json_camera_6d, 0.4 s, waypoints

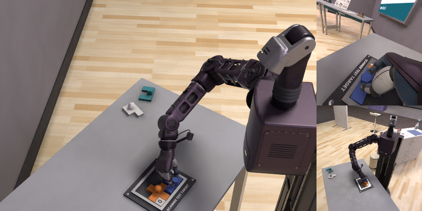R 56 263 1513, 33 84 44, -49 55 -68, 10, tips 13 24 104, 14 54 105, 5 38 53, -8 36 47, -19 35 42. Base. Camera 1282, -1 -72 -69
{"arm": {"position": [0.056, 0.263, 1.513], "rotation": [0.805, -0.006, -0.593, -0.493, 0.548, -0.675], "gripper": 0.010, "thumb": [0.013, 0.024, 0.104], "index": [0.014, 0.054, 0.105], "middle": [0.005, 0.038, 0.053], "ring": [-0.008, 0.036, 0.047], "little": [-0.019, 0.035, 0.042]}, "base": [0.000, 0.000, 0.000]}

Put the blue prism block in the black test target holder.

{"arm": {"position": [0.052, 0.268, 1.517], "rotation": [0.756, -0.054, -0.652, -0.498, 0.600, -0.627], "gripper": 0.000, "thumb": [0.015, 0.035, 0.101], "index": [0.015, 0.041, 0.102], "middle": [0.005, 0.038, 0.053], "ring": [-0.008, 0.035, 0.047], "little": [-0.018, 0.035, 0.043]}, "base": [0.000, 0.000, 0.000]}
